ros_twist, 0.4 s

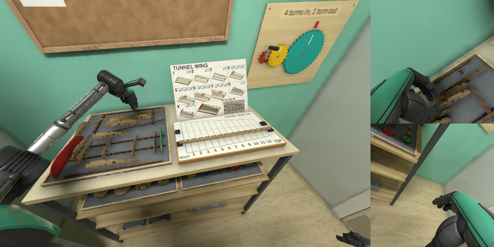R 301 -432 711, 0 0 -100, 100 0 0, 96, tips 15 -12 123, 21 106 124, 4 106 125, -13 107 122, -28 104 102. L 618 440 950, 9 4 -99, -88 -46 -10, 11, tips 15 -33 124, 24 -60 125, 7 -60 125, -10 -40 66, -21 -39 60. Base. Head 15 30. Camera 155 24 1280, 74 23 -63, 26 -96 -4

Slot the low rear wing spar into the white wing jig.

right_twist: {linear: {x: 0.000, y: 0.000, z: 0.000}, angular: {x: 0.00, y: 0.00, z: 0.00}}
right_gripper: {position: 0.096}
right_thumb: {thumb_x: 0.000, thumb_y: 0.000, thumb_z: 0.000}
right_index: {index_x: 0.000, index_y: 0.000, index_z: 0.000}
right_middle: {middle_x: 0.000, middle_y: 0.000, middle_z: 0.000}
right_ring: {ring_x: 0.000, ring_y: 0.000, ring_z: 0.000}
right_little: {little_x: 0.000, little_y: 0.000, little_z: 0.000}
left_twist: {linear: {x: 0.018, y: 0.214, z: -0.015}, angular: {x: 0.00, y: 0.01, z: -0.02}}
left_gripper: {position: 0.012}
left_thumb: {thumb_x: 0.000, thumb_y: 0.008, thumb_z: 0.004}
left_index: {index_x: 0.001, index_y: -0.005, index_z: 0.003}
left_middle: {middle_x: 0.001, middle_y: -0.005, middle_z: 0.003}
left_ring: {ring_x: 0.001, ring_y: 0.000, ring_z: 0.002}
left_little: {little_x: 0.000, little_y: 0.000, little_z: 0.000}
cmd_vel: {linear: {x: 0.000, y: 0.000}, angular: {z: 0.000}}
head: {pan: 0.00, tilt: 0.00}
